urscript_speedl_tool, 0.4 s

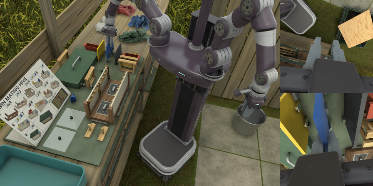R -198 1005 1436, -7 97 -25, 97 0 -26, 13. L 517 816 660, 1 100 0, -11 0 -99, 24. Base. Camera 1151, 2 73 68, 100 -3 0

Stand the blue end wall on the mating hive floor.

speedl(in_tool([-0.129, 0.043, -0.191, -0.14, 0.00, -0.39]), a=5) # right
rq_move(255) # right
speedl(in_tool([0.001, 0.000, 0.000, 0.00, 0.00, 0.00]), a=5) # left
rq_move(190) # left
set_base([0.000, 0.000, 0.000])
